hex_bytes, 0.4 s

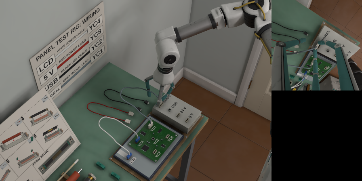R 106 1363 1050, -6 100 -1, 79 4 -61, 44, tips 0 -51 199, 16 1 201, -17 2 202. Base. Camera 1437, 0 78 63, 100 0 0

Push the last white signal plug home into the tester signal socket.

7FD7EA798B338557CED5D800800800800800800800800800800800800
